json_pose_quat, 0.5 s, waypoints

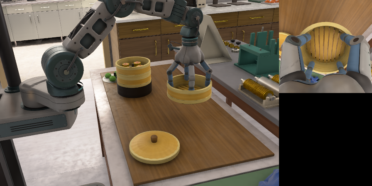R 626 -39 882, 0 0 -100, 96 -28 1, 125, tips 0 -71 159, 72 0 159, 0 73 159, -72 0 158. Base. Camera 215 -960 1306, 20 89 -42, 97 -24 -5
{"arm": {"position": [0.626, -0.039, 0.882], "rotation": [0.003, 0.801, 0.599, 0.000], "gripper": 0.125, "thumb": [0.000, -0.071, 0.159], "index": [0.072, 0.000, 0.159], "middle": [0.000, 0.073, 0.159], "ring": [-0.072, 0.000, 0.158]}, "base": [0.000, 0.000, 0.000]}

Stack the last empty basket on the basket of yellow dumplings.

{"arm": {"position": [0.554, 0.133, 0.948], "rotation": [-0.001, 0.861, 0.508, 0.000], "gripper": 0.150, "thumb": [0.000, -0.080, 0.157], "index": [0.089, 0.000, 0.155], "middle": [0.000, 0.089, 0.155], "ring": [-0.089, 0.000, 0.155]}, "base": [0.000, 0.000, 0.001]}
